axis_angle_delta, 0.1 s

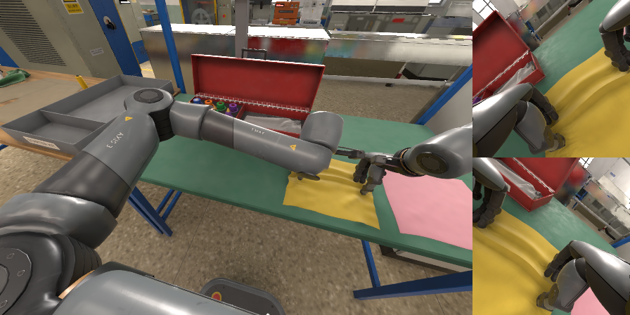R 504 -283 17, -9 1 -100, 100 -3 -9, 30, tips 17 8 123, 24 54 125, 6 55 125, -13 40 67. L 512 -104 17, -10 0 -99, -99 1 10, 26, tips 17 -11 123, 24 -53 124, 6 -54 124, -13 -41 62. Base. Head 14 46. Camera 128 20 417, 68 17 -72, 25 -97 0

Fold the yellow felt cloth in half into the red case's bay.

right position: 0.0 0.0 -0.1; rotation: 0.12 0.98 -0.15 0.1; gripper: 3.1; thumb: 0.0 0.0 0.0; index: 0.0 0.1 0.0; middle: 0.0 0.1 0.1; ring: 0.0 0.0 0.0
left position: 0.0 0.0 -0.1; gripper: 2.7; thumb: -0.1 0.4 0.0; index: 0.0 -0.2 0.1; middle: 0.0 -0.1 0.1; ring: 0.0 0.0 -0.1
base: 0.0 0.0 0.0
